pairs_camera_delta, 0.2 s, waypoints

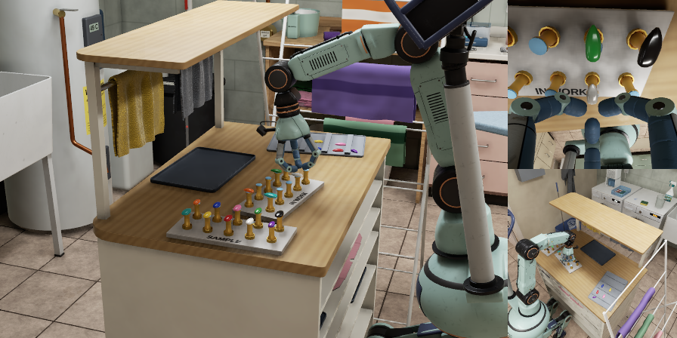R 121 2 1887, 20 95 25, 83 -30 47, 16, tips 0 -16 133, 14 8 133, -14 8 132. Base. Camera 1600, 0 -93 -36

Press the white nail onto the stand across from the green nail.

position x=-4 y=+1 z=+3 rotation rx=+3.7 ry=-2.3 rz=+6.1 grip=-7 thumb thumb_x=+0 thumb_y=+4 thumb_z=+0 index index_x=-4 index_y=-3 index_z=+0 middle middle_x=+4 middle_y=-2 middle_z=+0 | base forward=+0 left=+0 turn_left=+0.0
